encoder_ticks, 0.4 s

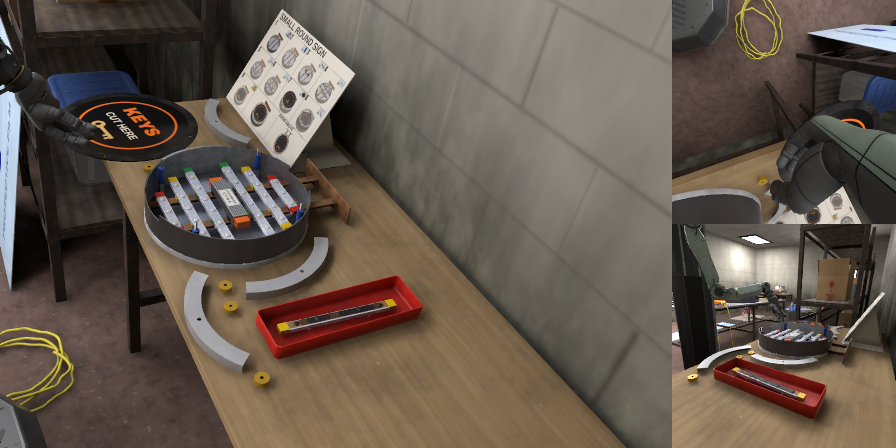R joints -83 10 92 -39 -86 -68, 321 454 87, 93 -20 -31, -15 55 -82, 21, tips 20 37 147, 27 76 149, 6 79 149, -16 81 145. Torso joints 708. Base. Camera 692 -909 908, 14 80 -59, 99 -6 16
1100,2166,3099,1604,1073,1269,21,20,37,147,27,76,149,6,79,149,-16,81,145,708,0,0,2048

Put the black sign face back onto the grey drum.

948,2148,3045,1506,1087,1055,30,19,31,149,27,81,150,5,81,150,-16,81,145,708,0,0,2048
